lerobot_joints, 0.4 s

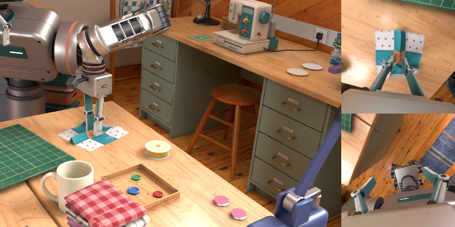R joints 152 -1 -72 86 -105 136 -133, 414 61 194, 0 0 -100, 0 -100 0, 144. L joints -1 121 31 99 -96 104 134, 579 488 19, 1 0 -100, -59 -81 -1, 26. Torso joints 116. Camera 1769 878 630, -91 -12 -40, -16 98 7
{"right_j1.pos": 151.8, "right_j2.pos": -0.5, "right_j3.pos": -71.7, "right_j4.pos": 86.1, "right_j5.pos": -105.4, "right_j6.pos": 136.1, "right_j7.pos": -133.2, "right_grip.pos": 100, "left_j1.pos": -0.9, "left_j2.pos": 120.6, "left_j3.pos": 31.5, "left_j4.pos": 98.5, "left_j5.pos": -96.4, "left_j6.pos": 104.2, "left_j7.pos": 134.3, "left_grip.pos": 18, "t1.pos": 116.0}

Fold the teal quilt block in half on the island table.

{"right_j1.pos": 151.9, "right_j2.pos": -0.6, "right_j3.pos": -71.7, "right_j4.pos": 86.0, "right_j5.pos": -105.4, "right_j6.pos": 136.2, "right_j7.pos": -133.3, "right_grip.pos": 100, "left_j1.pos": -0.5, "left_j2.pos": 120.3, "left_j3.pos": 31.4, "left_j4.pos": 99.5, "left_j5.pos": -96.6, "left_j6.pos": 104.0, "left_j7.pos": 135.2, "left_grip.pos": 28, "t1.pos": 115.4}
